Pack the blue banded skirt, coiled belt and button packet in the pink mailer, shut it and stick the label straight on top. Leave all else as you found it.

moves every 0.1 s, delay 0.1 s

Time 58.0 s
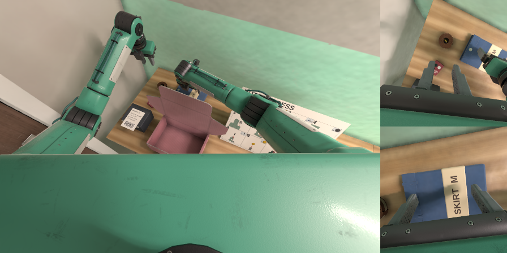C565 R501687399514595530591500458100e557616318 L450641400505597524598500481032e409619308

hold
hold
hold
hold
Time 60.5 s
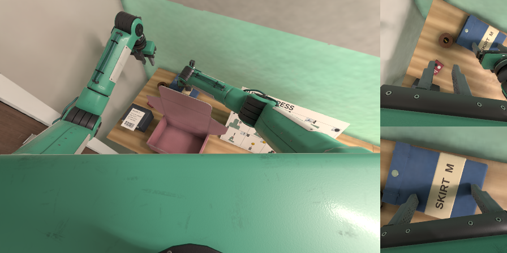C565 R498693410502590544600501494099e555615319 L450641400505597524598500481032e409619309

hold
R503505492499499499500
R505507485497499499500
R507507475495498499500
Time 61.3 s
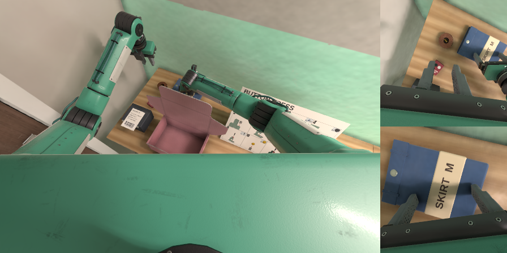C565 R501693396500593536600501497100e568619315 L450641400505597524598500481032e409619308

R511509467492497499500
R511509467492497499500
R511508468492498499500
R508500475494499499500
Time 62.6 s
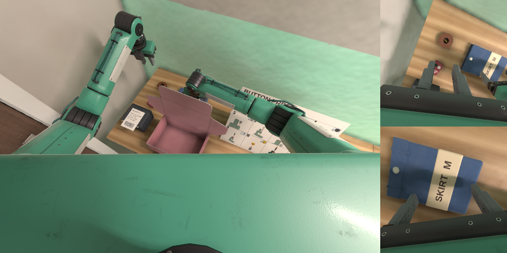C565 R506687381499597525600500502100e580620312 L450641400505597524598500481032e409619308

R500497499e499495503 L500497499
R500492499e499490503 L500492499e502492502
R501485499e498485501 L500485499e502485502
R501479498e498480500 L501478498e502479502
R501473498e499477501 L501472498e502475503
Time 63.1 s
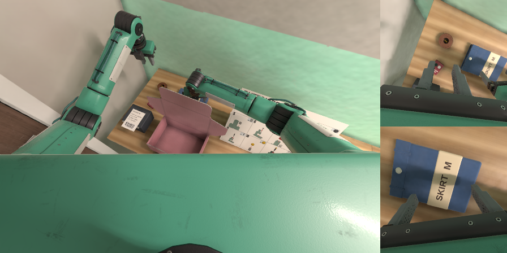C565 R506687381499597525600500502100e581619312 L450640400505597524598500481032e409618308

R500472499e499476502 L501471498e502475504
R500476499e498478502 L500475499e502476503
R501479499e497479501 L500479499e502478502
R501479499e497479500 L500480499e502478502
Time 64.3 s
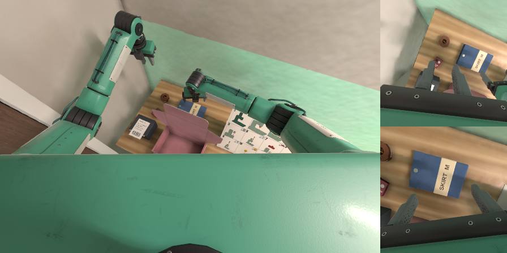C565 R506687381499597525600500502100e580620312 L450641400505597524598500481032e409620308

hold
hold
hold
B501502496
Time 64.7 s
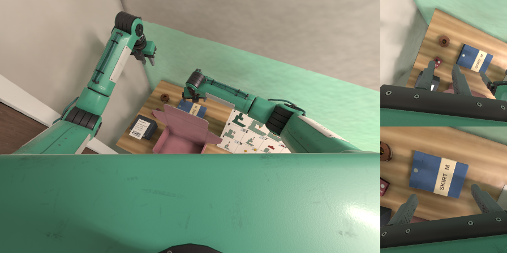C565 R506687381499597525600500502100e580620312 L450641400505597524598500481032e409620308

B506508483
R500499499 B512517465
L499500501 B518525450
B520528443
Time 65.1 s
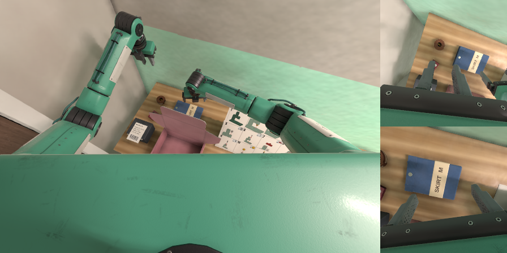C565 R506687381499597525600500502100e579620313 L450640401505597524598500481032e408619309

B520528443
B517523453
B511515469
B504505487
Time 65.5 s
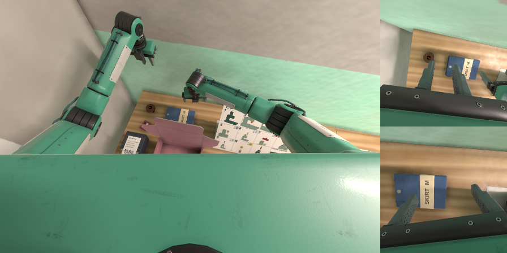C565 R507687380499597525600500502100e581620311 L451641399505597524598500481032e410619306

hold
hold
hold
hold
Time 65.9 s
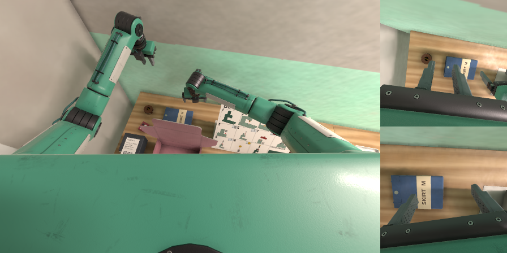C565 R506687381499597525600500502100e580620313 L450640400505597524598500481032e408620308

hold
hold
hold
hold
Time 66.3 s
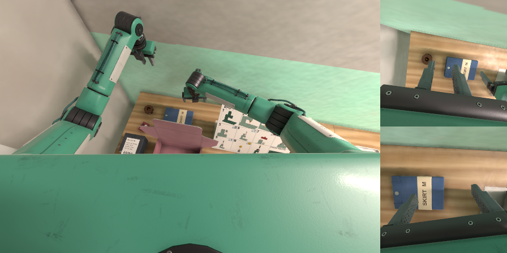C565 R506687380499597525600500502100e581620312 L450641400505597524598500481032e409619308

hold
R502503497500501500460 L500507497500499502500
R503507495500502500460 L499517494500498505500
R504509493500503500460 L498529490500496508500
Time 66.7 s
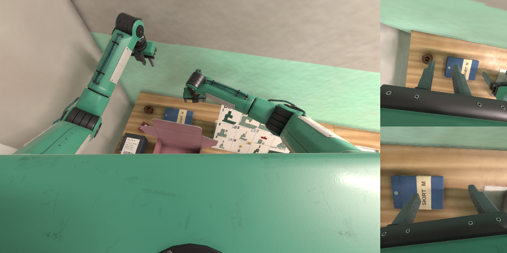C565 R507689380500597525600500500068e581621311 L450644399501597524598503482032e409621307

R504509492500503500464 L497537488501496510500
R505513490500504500500 L497544486502496509500
R507518488500505500500 L497548484503497507500
R508520487500506500500 L497549484503498505500
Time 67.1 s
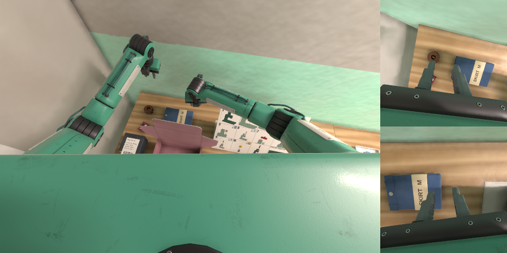C565 R509696376502597525600500493032e581624308 L448665393487596526598517488032e409627300

R507520487500506500500 L498548484503499503500
R506521487500506500500 L498548485503501500500
R506522487500505500500 L499548484502502498500
R506521489500504500500 L499548484500502495500
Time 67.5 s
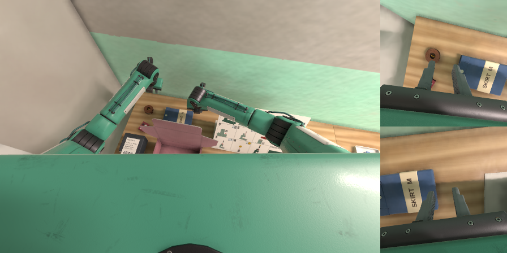C565 R511704371503597524599500486032e582628303 L448683387487595529598518488032e408634290

R505520492500503500500e496505495 L500549484499503492500
R503519494500502500500e494503498 L500548486497503490500
R502519496500502500500 L500547487496503490500
R501516497 L500543491496502492500
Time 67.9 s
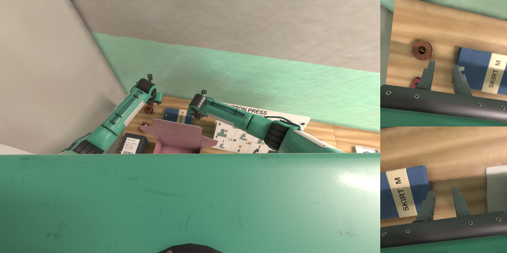C565 R513713369504597524598500482032e580630301 L448705382500597526598504483032e409638284

R501512498 L500537495498501496500
R501509499 L501528498
R501508499 L501519499
L501508499
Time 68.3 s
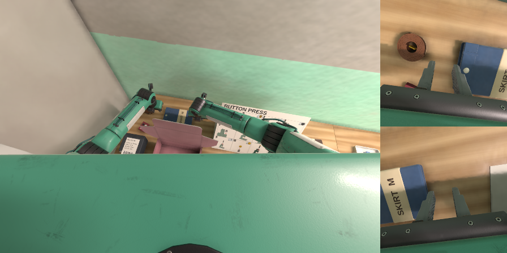C565 R513719368504597524598500482032e578632300 L448718381504597524598500482032e412639284

R500501499
hold
L499499499
R501499500 L500500499
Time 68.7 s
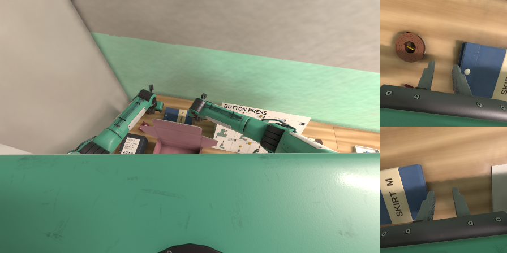C565 R513719369504597524598500482032e578632300 L448719381504597524598501482032e413639284

R500504504 L500504496
R499510508 L500509492500499499500
R499515506 L499516492
R499518503 L500519496
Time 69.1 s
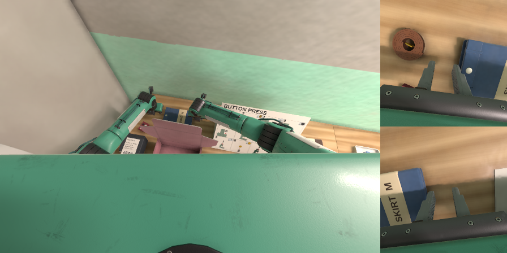C565 R513723371504597524598500482032e574632301 L447723378504597524599500483032e413640282

R499518501 L503517498
R497514500 L505513499
R494507500 L507507498
R491502500 L508502497
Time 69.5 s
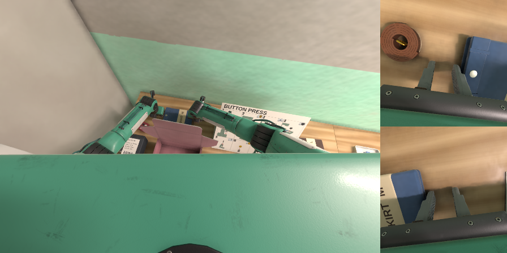C565 R511729372504597523598500482032e567633300 L449729378504597524599500483032e417641283

R492499501 L509500497
R492499501 L508499497e503499505
L508500498500500500500
L508500498
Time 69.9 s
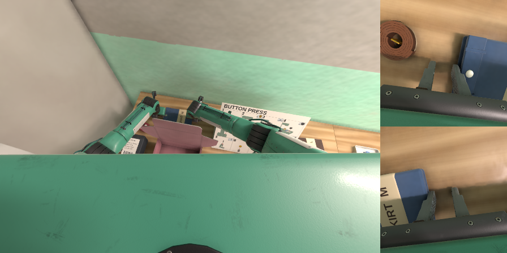C565 R510729373505597523598499482030e565632302 L450729378503597524599501484030e417641284

hold
hold
R494491500 L508492498
R494483500 L508483498
R493475500e511495506 L508475499
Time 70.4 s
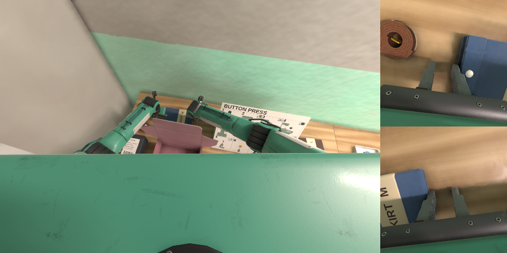C565 R510728372506597523598499482030e567632301 L450727377503597524599501484030e416641283

R494471500501499501500e513493507 L509472499500500498500
R498465504502497502500e517491509 L512467500501498498500
R500461509502496502500e518490508 L514462501501497498500
R503456513502495502500e518488510 L517457502502496498500
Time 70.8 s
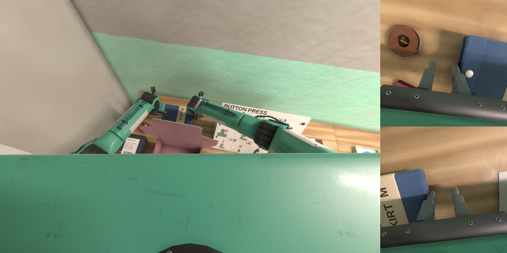C565 R511716374505597525599499484030e576629304 L452716378502597525599502486030e412640282

R504453513502494501500e519486511 L519454503502496498500
R504450513502494501500e519484512 L519451503502496498500
R502450511502494502500e517484512 L517450502502496498500
R501450510502495502500e515483511 L516449501502496498500
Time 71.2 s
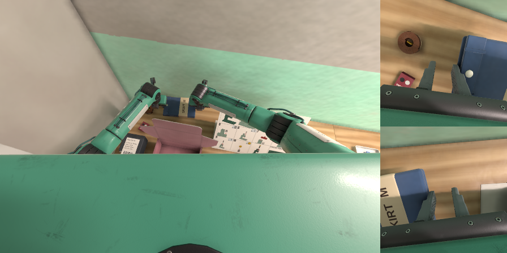C565 R516697380504596527600498491030e585623308 L455697380500596528600502493030e411639282

R499449508502495502500e513483511 L515449500502497498500
R497448506502496502500e511484511 L513449499502498498500
R496448503501496502500e509484511 L511450499502498498500
R494449501501497501500e506484511 L509449498
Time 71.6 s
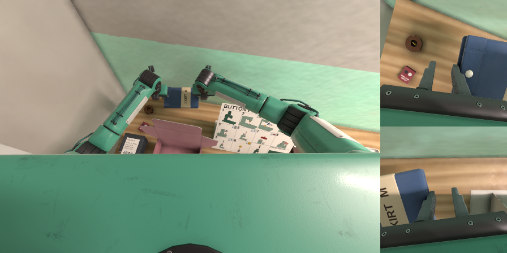C565 R518675384502595530600499496030e592616312 L458675380498595530600502499030e410638285

R492449499e503484512 L507448497501499497500
R490449497501499502500e502485511 L505449496501500498500
R489449494e500485511 L504449495501501498500
R487450492 L502451494501502498500
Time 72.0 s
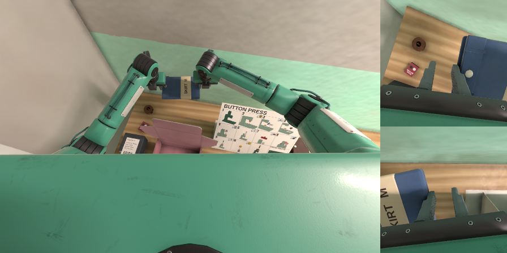C565 R518657384502595532600498497030e594609316 L458657380498595531600502501030e409634290

R486454490500500502500 L501455494
R487464490 L501465494500502498500
R488475492500500502500 L503475495
R490486495 L505486497501502498500
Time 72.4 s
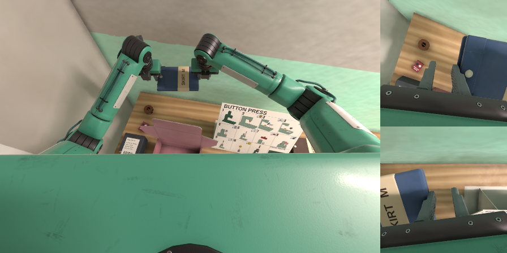C565 R515640382503595532600499496029e593605319 L455640378498595531600502500030e407631294

R492493496
hold
hold
hold
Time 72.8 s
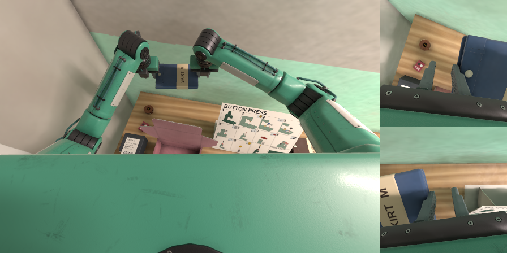C565 R515639381503595532600499496029e593605320 L455639378498595532600502500030e407631294

hold
B498499499
B496499498
B494499498
B493498497
R493498496 B492497497
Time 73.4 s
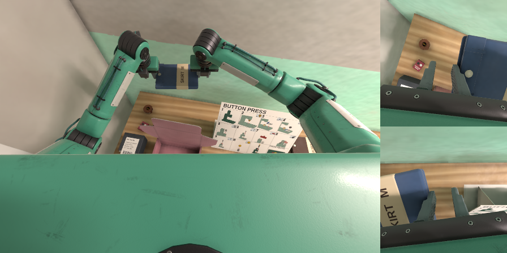C565 R515639381503595532600499496029e593605319 L455639377498595532600502500030e407631294

B492497497
B491497496
B490497495
B490497496
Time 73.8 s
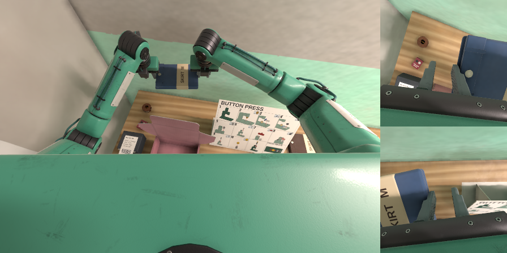C565 R515639381503595532600499496029e593605319 L455639378498595532600502500030e407631294

B490497496
B490497496
B491498496
B492498497
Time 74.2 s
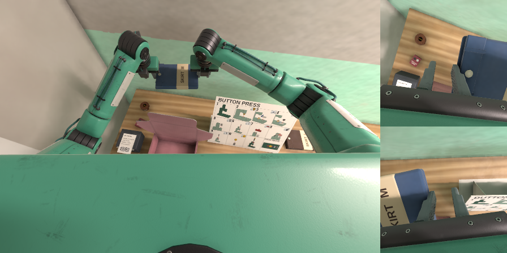C565 R515639381503595532600499496029e593605320 L455639378498595532600502500030e407631294

B493498497
B494498497
B495499498
B496499499
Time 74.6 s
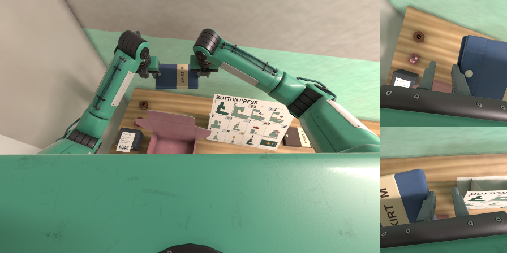C565 R515639381503595532600499496029e593605319 L455639378498595532600502500030e407631294

hold
L507498498
B499499499
B497499498
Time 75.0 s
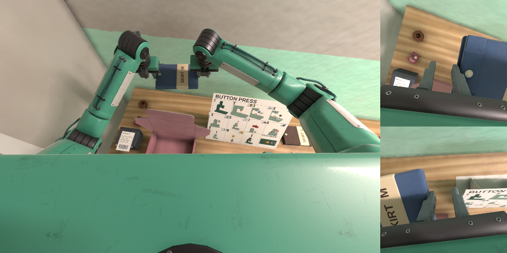C565 R515639382503595532600499496029e593605320 L455639378498595532600502500030e407631294

B495499498
B494498498
B493498497
B491498496
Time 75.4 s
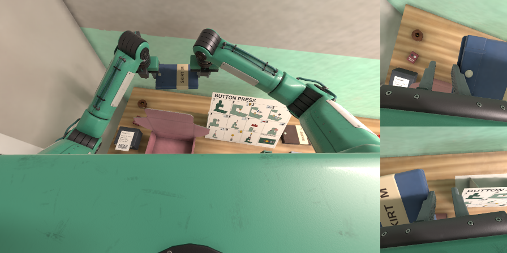C565 R515639381503595532600499496029e593605320 L455639378498595532600502500030e407631294

B490497496
B490497496
B491497496
B490497496
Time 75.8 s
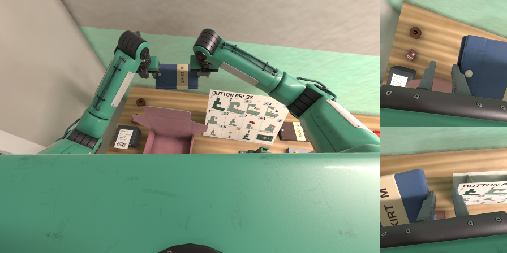C565 R515639381503595532600499496029e593605319 L455639378498595532600502500030e407631294

B490497496
B491497496
B492497496
B492498497
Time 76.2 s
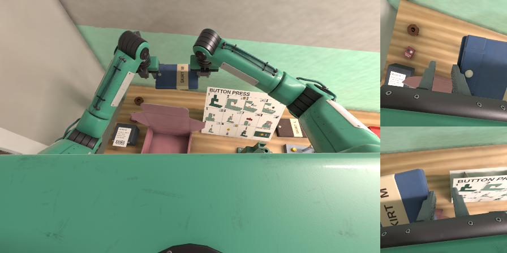C565 R515639381503595532600499496029e593605320 L455639378498595532600502500030e407631294

B493498497
B495499498
B497499498
B498499499
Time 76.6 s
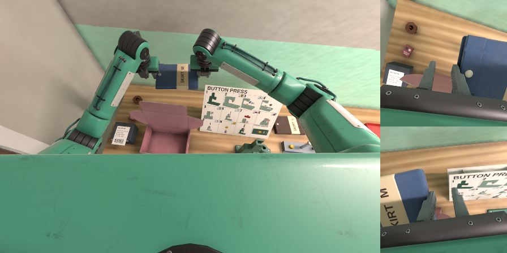C565 R515639382503595532600499496029e593605320 L455639378498595532600502500030e407631295

hold
B498500500
B496499498
B494498497
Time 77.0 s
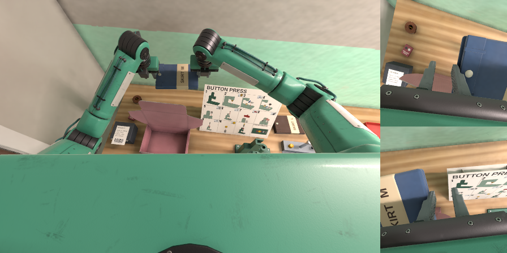C565 R515639381503595532600499496029e593605319 L455639377498595532600502500030e407631294

B492498497
B491498497
B491497496
B491497496
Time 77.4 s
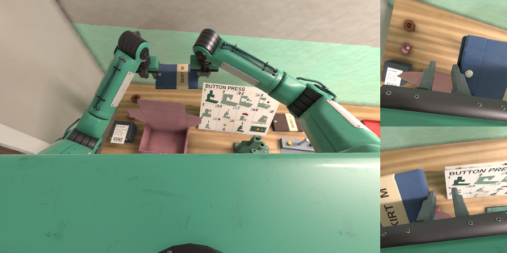C565 R515639381503595532600499496029e593605320 L455639378498595532600502500030e407631294

B492497496
B493498497
B495499498
hold
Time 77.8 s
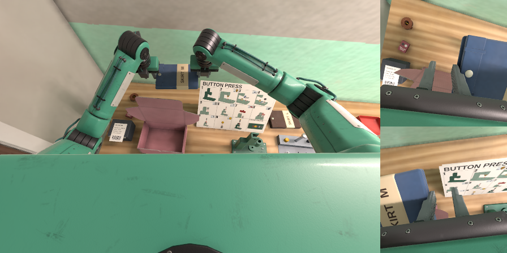C565 R515639381502595532600499496029e593605320 L455639378498595532600502500030e406631294

hold
hold
hold
hold
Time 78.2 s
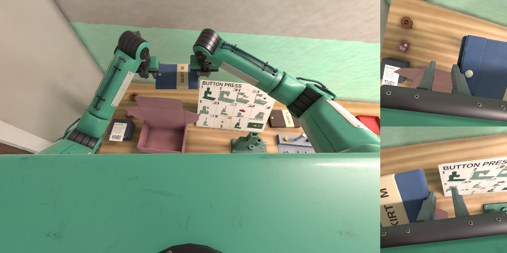C565 R515639381503595532600499496029e593605319 L455639378498595532600502500030e407631294

hold
hold
hold
hold
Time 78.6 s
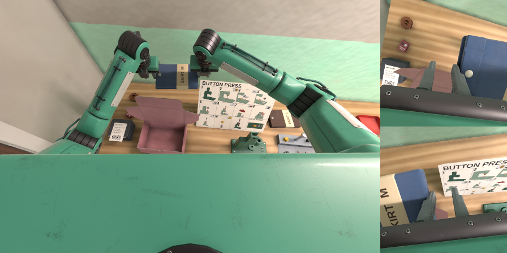C565 R515639381503595532600499496029e593605320 L455639378498595532600502500030e407631294

R490497489502499501500 L504497490502501498500
R486495478503498501500 L501496479503501498500
R482494465505498502500 L497495466505501498500
R480494456506498502500 L494495456506501498500
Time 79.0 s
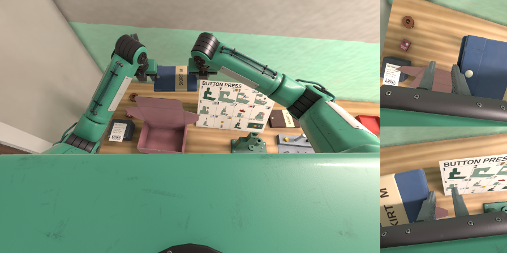C565 R512638374503593536600498496029e593607318 L453638370498593536600502500029e403633288

R478495451506498502500 L493497450506501498500
R478498450505498502500 L492499449505501498500
R479502450504498502500e492513493 L493503450504501498500
R480506451502498502500e491513493 L495507451502500497500
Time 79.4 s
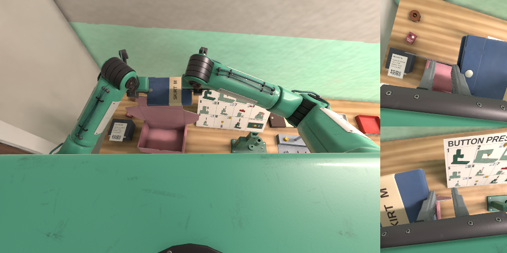C565 R506638355503590543600498497029e593612315 L447638351498590543600502501029e393637271

R482511453499497502500e490516491 L496513452499500498500
R483519454497497502500e490519488 L497519454497500498500
R484527459495498502500e490520486 L498527460495501498500
R485535466493499502500e492520484 L499534468493501498500
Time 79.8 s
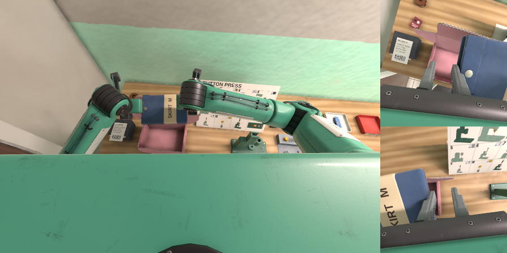C565 R502646338502592540600498499029e590619310 L442647333497592540600502503029e385638252

R486541474492500503500e493520483 L500540478492502498500
R486545481491501503500e493518484 L499544486491503497500
R485547488492501503500 L498546494492504497500
R483547492494501502500 L497546499494504498500
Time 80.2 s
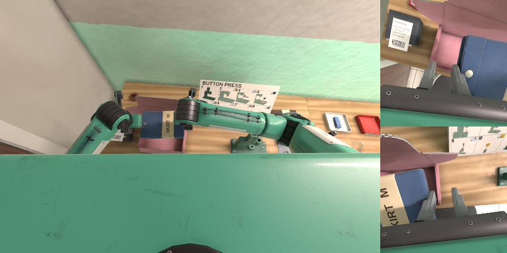C565 R498666331503596528600498497029e587627304 L439665327498596529600502500029e382637243

R482546495496502502500 L496546503496504498500
R481545497498503503500 L495545506497505498500
R480543499499503503500e482512491 L494544508499505498500
R481541501500503502500e481510493 L496543509500505497500
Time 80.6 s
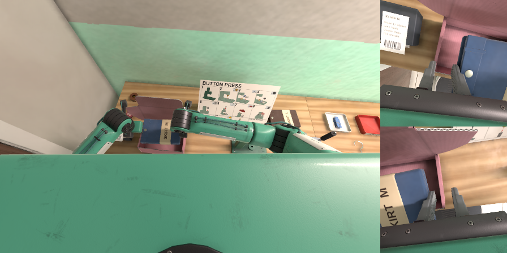C565 R493686331504597524600498492029e582633299 L433685330499597524600502495030e381636240

R485536503e484508494 L500538510500504497500
R490531505501501503500e489506495 L504532509
R493524506 L507525507
R495517504 L509518505
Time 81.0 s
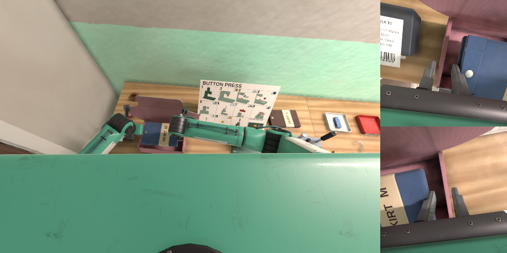C565 R491701334505597524599498489030e577635296 L431701334500597524600502492030e383638241

R495508501 L509509502
R494501499
hold
hold
R496503502500500502500 L510505504500502498500
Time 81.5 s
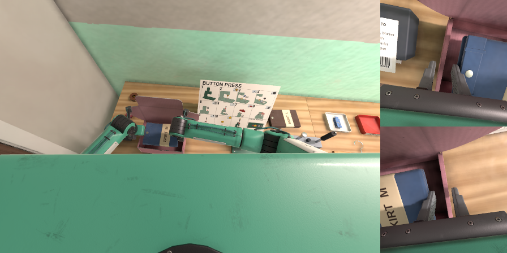C565 R491703334504597524599498489030e577636296 L431702335500597524600502492030e385639242

R497511505500501502500 L512512509
R497519505 L512519508500502498500
R496523502 L510524504
R494526500501500502500e490504496 L509528501
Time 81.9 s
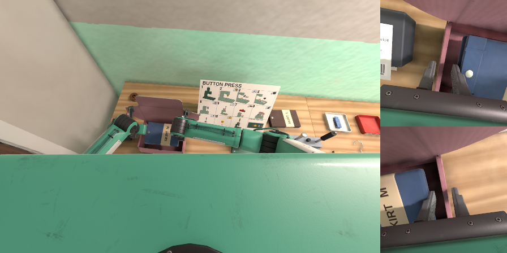C565 R492711337505597523599498487030e575637294 L432711338501597524599502490030e388641244

R494527498e488504496 L508528499
R494526498e488504495 L508527498
R494523498e488504495 L508525498
R494518498 L508519499
